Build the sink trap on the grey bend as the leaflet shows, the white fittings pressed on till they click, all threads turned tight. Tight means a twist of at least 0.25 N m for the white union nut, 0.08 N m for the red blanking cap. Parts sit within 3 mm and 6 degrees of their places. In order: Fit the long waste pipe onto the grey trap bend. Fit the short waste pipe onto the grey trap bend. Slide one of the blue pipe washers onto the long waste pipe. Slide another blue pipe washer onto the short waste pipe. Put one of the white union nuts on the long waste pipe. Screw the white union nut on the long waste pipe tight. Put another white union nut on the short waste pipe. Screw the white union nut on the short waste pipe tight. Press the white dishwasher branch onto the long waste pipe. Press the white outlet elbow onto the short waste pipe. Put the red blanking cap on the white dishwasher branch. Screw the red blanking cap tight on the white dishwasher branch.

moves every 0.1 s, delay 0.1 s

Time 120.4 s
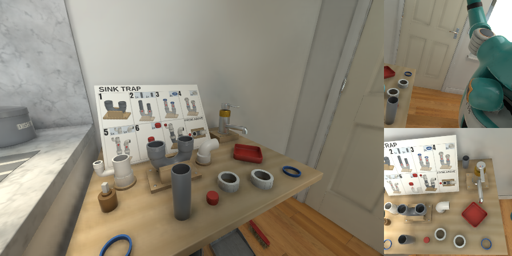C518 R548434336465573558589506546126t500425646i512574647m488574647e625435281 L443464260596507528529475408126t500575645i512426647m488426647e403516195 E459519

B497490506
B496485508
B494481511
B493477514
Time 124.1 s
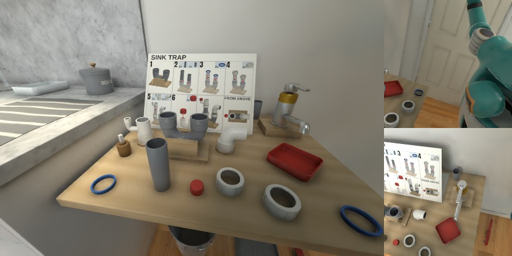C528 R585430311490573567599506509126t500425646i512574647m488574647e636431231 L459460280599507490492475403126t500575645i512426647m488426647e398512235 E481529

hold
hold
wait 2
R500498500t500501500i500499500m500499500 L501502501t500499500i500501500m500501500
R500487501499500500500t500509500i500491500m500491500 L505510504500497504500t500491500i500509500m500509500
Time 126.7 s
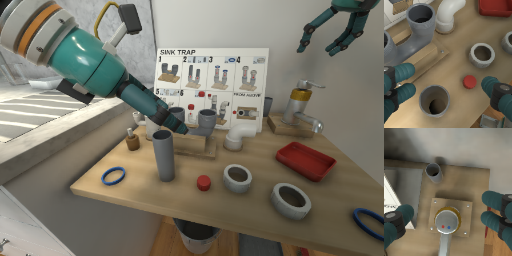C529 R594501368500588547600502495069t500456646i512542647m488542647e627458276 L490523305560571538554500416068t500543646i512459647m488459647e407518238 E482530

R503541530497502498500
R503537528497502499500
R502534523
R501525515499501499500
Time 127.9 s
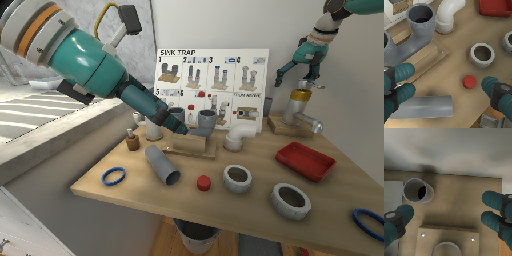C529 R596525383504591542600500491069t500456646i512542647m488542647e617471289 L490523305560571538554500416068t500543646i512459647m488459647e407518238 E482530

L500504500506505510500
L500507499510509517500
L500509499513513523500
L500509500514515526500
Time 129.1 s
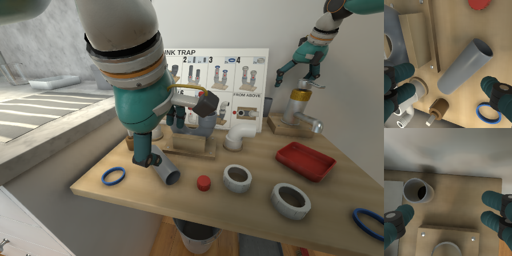C529 R596525383504591542600500491069t500456646i512542647m488542647e617470289 L489536305497587549457543421067t500543646i512459647m488459647e418493261 E482530

L501512499496518528500e528471521
L501512499495517527500e531466520
L501511500495515525500e531469516
L501510500495512520500e528477512
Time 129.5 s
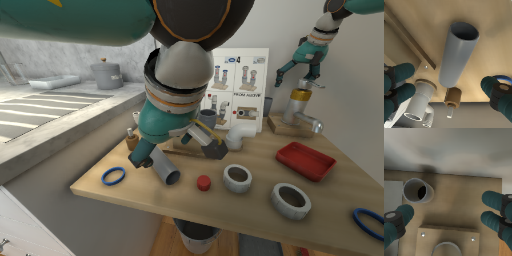C529 R596525383504591542600500491069t500456646i512542647m488542647e617470288 L488541305474584548426514434067t500543646i512459647m488459647e430480269 E482530

L501509500495508514500e523482508
L501506500497505508500e515487505
L501502500499502503500e507493502
L500501499
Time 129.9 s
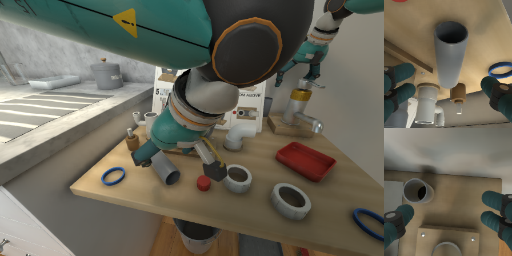C529 R596525383504591542600500491069t500456646i512542647m488542647e617470289 L488544305465582546419500441067t500543646i512459647m488459647e437475272 E482530

hold
hold
L498510500500499500500t500495500i500505500m500505500
L497520500
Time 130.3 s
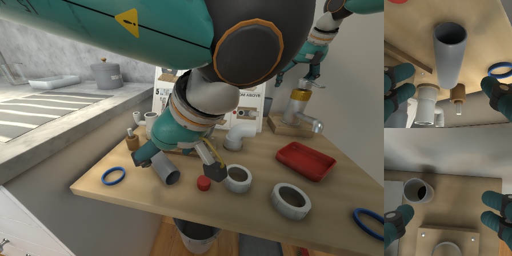C529 R596525383504591542600500491069t500456646i512542647m488542647e617470289 L488545305465582546420500440066t500542646i512459647m488459647e437475272 E482530

L498525500500499500500t500495500i500505500m500505500
L500525500t500495499i500504500m500504500
L500518500t500486497i500511498m500511498
L500510500t500499500i500501500m500501500
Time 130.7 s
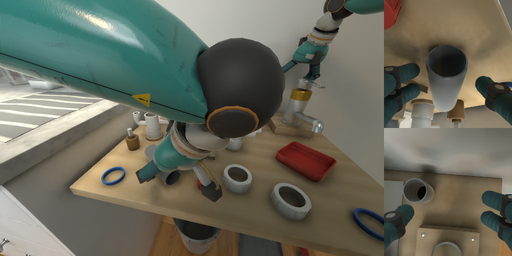C529 R596525383504591542600500491069t500456646i512542647m488542647e617470289 L487555305465582546421500439051t500534645i512466646m488466646e439481271 E482530

L500505500
Lt500507501
hold
hold
Lt500496500i500504500m500504500
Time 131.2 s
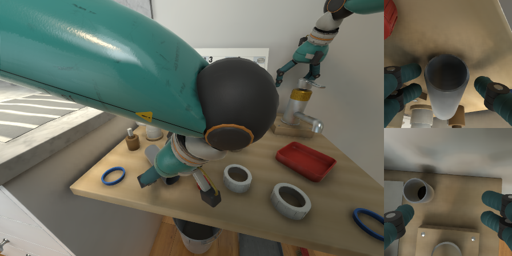C529 R596525383504591542600500491069t500456646i512542647m488542647e617470289 L487556305465582546420500439055t500537645i512465647m488465647e439481271 E482530

Lt500488500i500512500m500512500
Li500512500m500512500
Lt500488500i500512500m500512500
Lt500498500i500501500m500502500
Lt500489497i500507498m500507498
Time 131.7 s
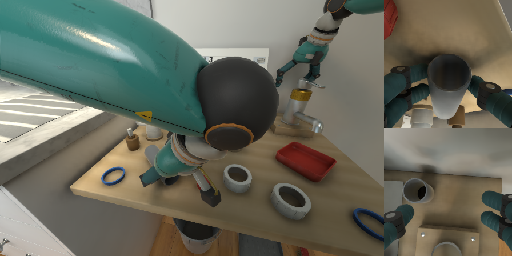C529 R596525383504591542600500491069t500456646i512542647m488542647e617470289 L487556305465582546420500439035t500527646i512475647m488475647e439481271 E482530

Lt500481492i500513495m500514495
Lt500477490i500517494m500517494
L500499500t500478491m500517494
L500492500t500477492i500519494m500520494
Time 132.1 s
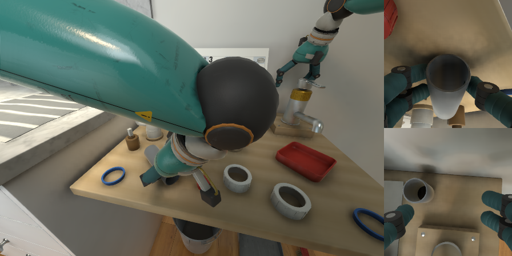C529 R596525383504591542600500491069t500456646i512542647m488542647e617470289 L487556305465582546420500439033t500525645i512475646m488475646e439481271 E482530

L500483500500500499500
L500474500502498495500e488489500
L499468501504495491500e481488498
L499466507506490483500e473489495
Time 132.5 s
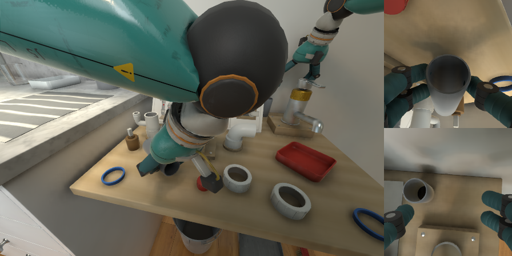C529 R596525383504591542600500491069t500456646i512542647m488542647e617470289 L487546305469583547423507437032t500525645i512475646m488475647e434477271 E482530

L500466514507487475500e466493492
L500467518507485472500e464498490
L501467520506484471500
L502467521504485471500
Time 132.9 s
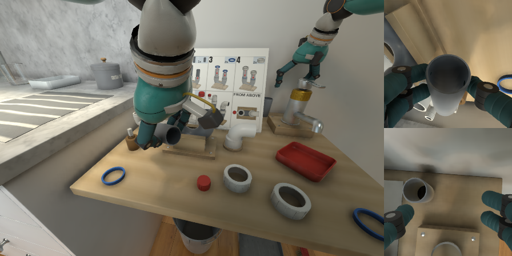C529 R596525383504591542600500491069t500456646i512542647m488542647e617470289 L489531312493586551448541425032t500525645i512476646m488475647e420475267 E482530

L501468521502485471500
L501468521500485470500
L501469521499485470500
L501469521497486470500
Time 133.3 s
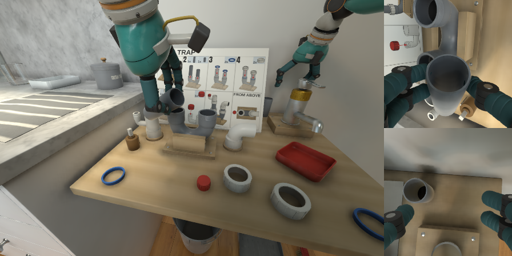C529 R596525383504591542600500491069t500456646i512542647m488542647e617470289 L490516322520583553489555417032t500525645i512476646m488475647e410477262 E482530

L501468521495486470500
L502468521493487471500
L502471520491488471500
L501478519489488471500
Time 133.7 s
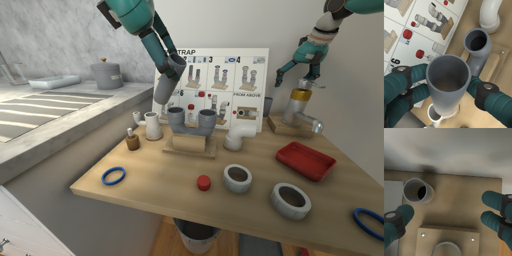C529 R596525383504591542600500491069t500456646i512542647m488542647e617470289 L491502331545574551529542414032t500525645i512476646m488475647e407481259 E482530

L501487516488489472500e502522496
L501502512488491474500e503528493
L501516508489493478500
L500520504492495484500
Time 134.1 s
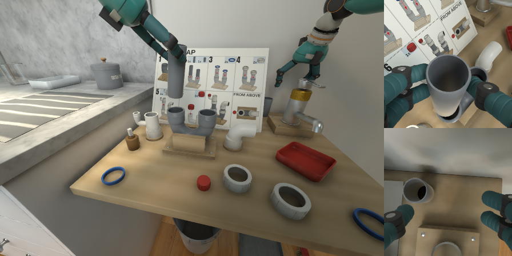C529 R596525383504591542600500491069t500456646i512542647m488542647e617470288 L492502336565561546552509415032t500525645i512476646m488475647e408492257 E482530

L500519501494497490500
L500510500497499495500
hold
hold
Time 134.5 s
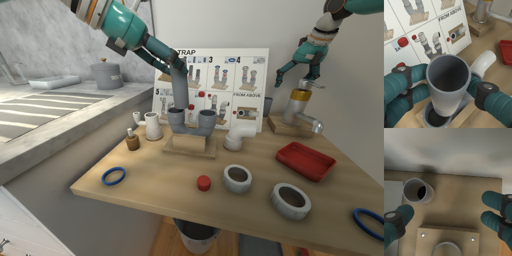C529 R596525383504591542600500491069t500456646i512542647m488542647e617470289 L492506337569557544554499416032t500525645i512476646m488475647e408497255 E482530

L500501499
L500501500
L498501501500500501500
L496500502
L495500502499500502500
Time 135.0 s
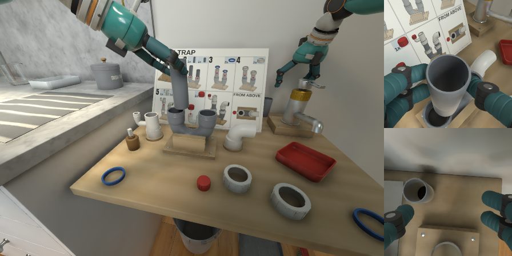C529 R596525383504591542600500491069t500456646i512542647m488542647e617470289 L492507337569558544554500416032t500525645i512476646m488475647e408497254 E482530

L495500502499500502500
L495501502499500502500
L495502502499500502500
L497503501
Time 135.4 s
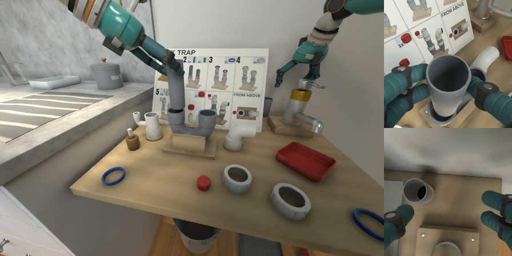C529 R596525383504591542600500491069t500456646i512542647m488542647e617470289 L489507338567560543554500416032t500525645i512476646m488475647e408495255 E482530

L499505500
L499506500
L500505500
L500505500
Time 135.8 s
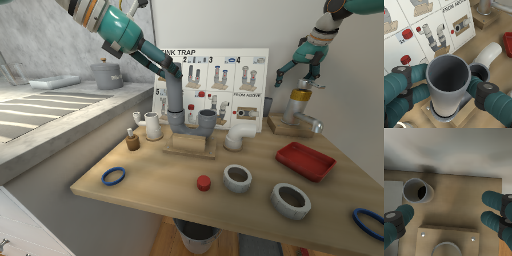C529 R596525383504591542600500491069t500456646i512542647m488542647e617470289 L489509338567561543554500416032t500525645i512476646m488475647e408496255 E482530

L500506500
L500506500
L500505500
L500505500
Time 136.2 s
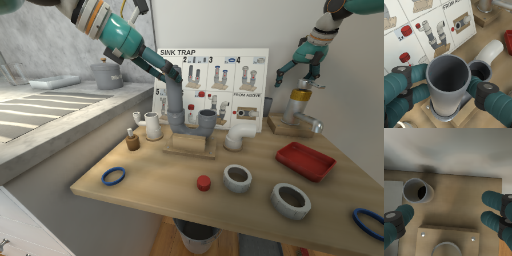C529 R596525383504591542600500491069t500456646i512542647m488542647e617470289 L489512338567561543554500416032t500525645i512476646m488475647e408497254 E482530

L500506500
L500506500
L500506500
L500505500
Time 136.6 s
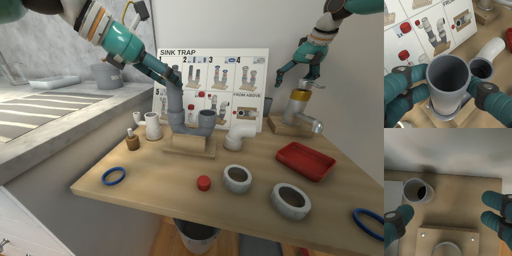C529 R596525383504591542600500491069t500456646i512542647m488542647e617470289 L489514338567561543554500416032t500525645i512476646m488475647e408498254 E482530

L500505500
hold
hold
hold
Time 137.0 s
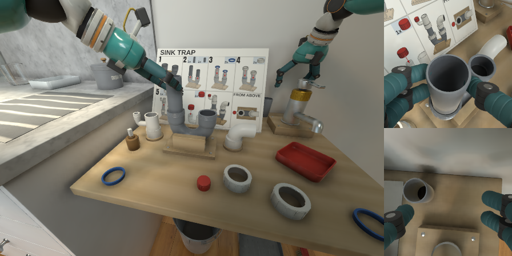C529 R596525383504591542600500491069t500456646i512542647m488542647e617470289 L489516338567561543554500416032t500525645i512476646m488475647e408499253 E482530

L501500500
L500502500
L500503500
hold
L500502500
hold
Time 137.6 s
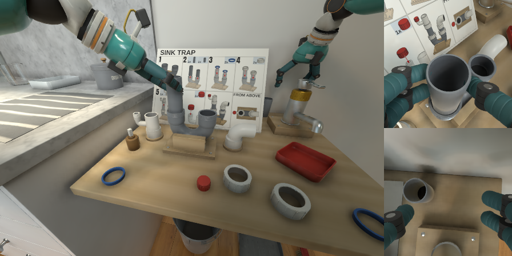C529 R596525383504591542600500491069t500456646i512542647m488542647e617470289 L489516338567561543554500416032t500525645i512476646m488475647e408499253 E482530

hold
R495504504t500505500i500495500m500495500 Lt500488496i500510497m500510497
R489508508 Lt500499500i500501500m500501500
R485511510i500495500m500495500 Lt500501500i500499500m500499500
R483512511t500501500i500499500m500499500 Lt500502500i500497500m500497500
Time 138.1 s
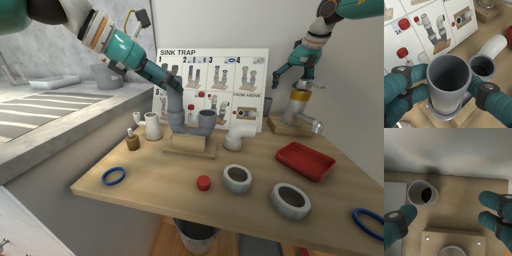C529 R592528386504591542600500491060t500460646i512538647m488538647e613473291 L489516338567561543554500416036t500527645i512475647m488474647e408499253 E482530

R483513512t500510498i500493499m500493499 L500502500t500503500i500496500m500496500
R483513512t500503500i500498500m500498500 Lt500508500i500492500m500492500
R486515510t500509498i500492499m500492499 Lt500515500i500485500m500485500
R489516508t500497500i500501500m500501500 Li500487500
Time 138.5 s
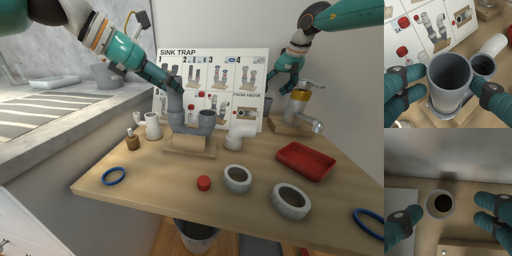C529 R585534391504591542600500491050t500466645i512534646m488534646e605477296 L489517338567561543554500416051t500535646i512467647m488466647e408500253 E482530

R494517504
R498518501t500496501 L500498500m500497500
R500517500 L500487500
R500514500 L500475500499499501500
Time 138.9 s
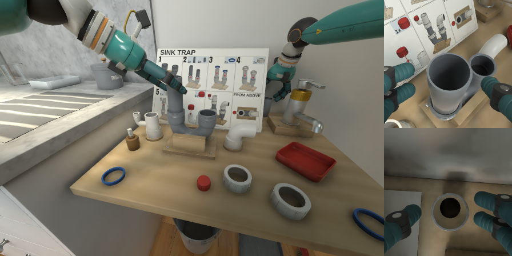C529 R583542392504591542600500491054t500464645i512535646m488535646e602481297 L489515338567561543554500416068t500543645i512458647m488458647e408498254 E482530

R500511500 L497464499498496503500
R500508500 L493458498497493504500
R500504499 L485457495496490505500
L478463492495489506500
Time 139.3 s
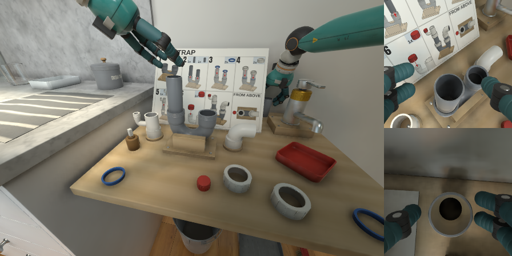C529 R583545392504591542600500491054t500464645i512535646m488535646e602482297 L485498337559566547562500422068t500543645i512458647m488458647e405486257 E482530

L481478494496491505500
L489493497497494503500
R500500501 L496501499
Le501503501
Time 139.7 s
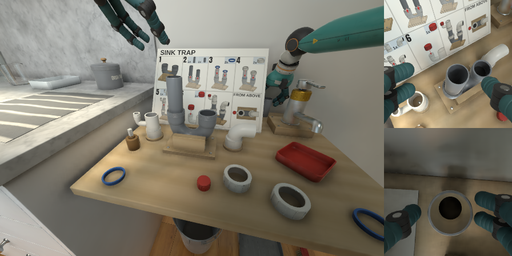C529 R583545392504591542600500491054t500464645i512535646m488535646e602482297 L479492335551571549570500428068t500543645i512458647m488458647e402480256 E482530

hold
hold
L500499500
hold
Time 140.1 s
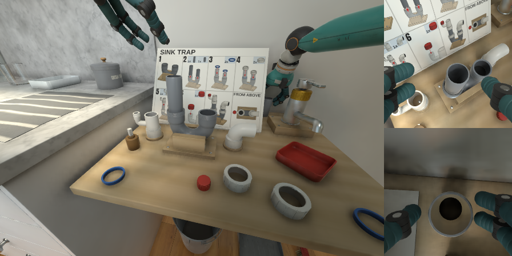C529 R583545392504591542600500491054t500464645i512535646m488535646e602482297 L479492335551571549569500428068t500543645i512458647m488458647e403481257 E482530

Rt500508500i500492500m500492500
Rt500512500i500489500m500489500
Rt500512500i500489500m500489500
Rt500511500i500489500m500489500
Rt500505498i500497499m500497499
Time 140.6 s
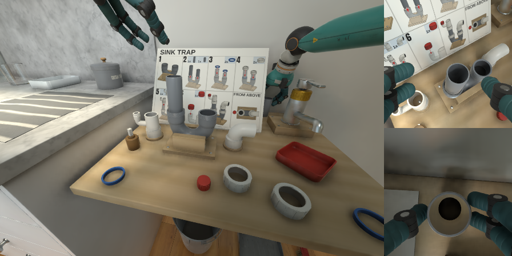C529 R583545392504591542600500491035t500474646i512525646m488526646e602482297 L479492335551571549569500428068t500543645i512458647m488458647e403481256 E482530

Rt500514495i500492497m500490497
Rt500522490i500486494m500484494
Rt500522491i500485495m500483494
R500496500t500523491i500483495m500481494
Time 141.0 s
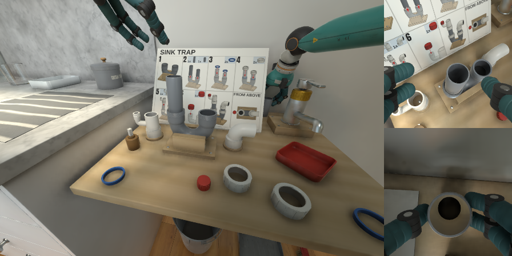C529 R583545392504591542600500491031t500476645i512524646m488525646e602482297 L479492335551571549569500428068t500543645i512458647m488458647e403481256 E482530

R501488499
R504476498
R506466496500498500500
R508460493499495500500
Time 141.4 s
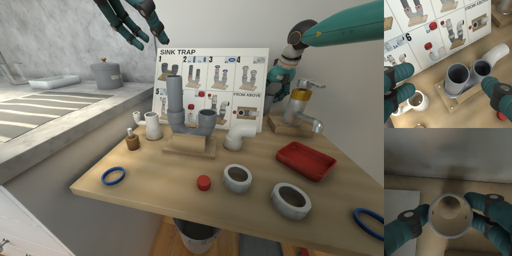C529 R584537392504591542600500491031t500476645i512524646m488525646e605477296 L479492335551571549569500428068t500543645i512458647m488458647e403481256 E482530

R509456489498493500500
R506455485498490500500
R500456481497486500500
R495459478497483500500
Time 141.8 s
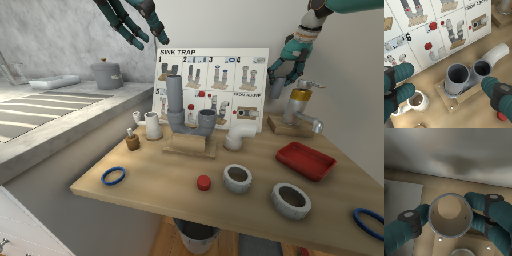C529 R587518386499591540600499505031t500476645i512524646m488525646e613468292 L479492335551571549569500428068t500543645i512458647m488458647e403481256 E482530

R491464476497482499500
R486469474497482500500
R480474474498482500500
R473482473499483500500
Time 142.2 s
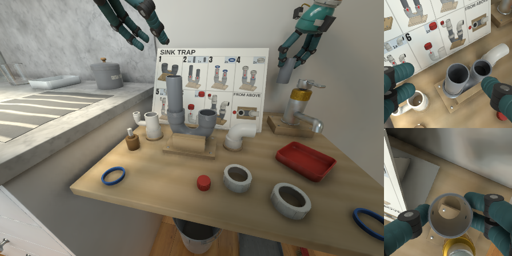C529 R581503375489593535595499531031t500476645i512524646m488525646e618461287 L479492335551571549569500428068t500543645i512458647m488458647e403481256 E482530

R464491471499483501500
R458499471499484501500
R456503472499485501500
R456505472499485501500
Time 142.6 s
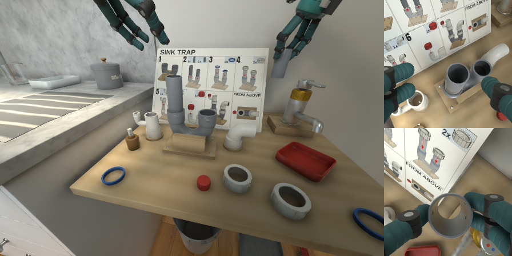C529 R565500362481593531584500554031t500476645i512524646m488525646e619461286 L479492335551571549569500428068t500543645i512458647m488458647e403481257 E482530

R456505472500485502500
R455505472501485502500
R455505472501485502500
R455505472501486502500
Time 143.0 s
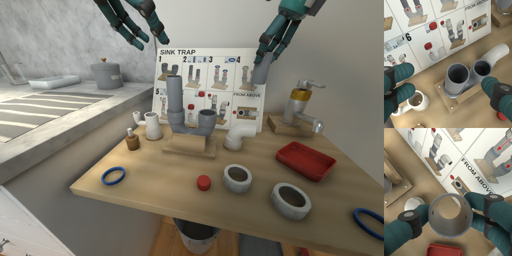C529 R545503350473592526570500572031t500476645i512524646m488525646e617463289 L479492335551571549569500428068t500543645i512458647m488458647e403481257 E482530

R455507472501486502500
R459512475501486502500e486508511
R465517479501488502500
R473518484501491502500
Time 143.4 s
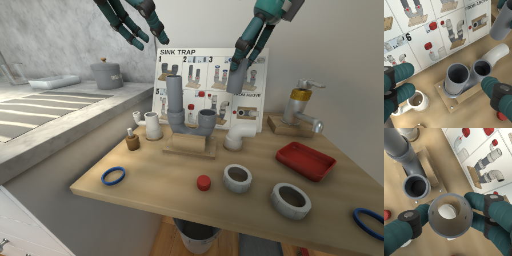C529 R526507338465591522553500585031t500476645i512524646m488525646e611467293 L479492335551571549569500428068t500543645i512458647m488458647e403481256 E482530

R482516489501493501500
R490510494
R496504497
R499501500
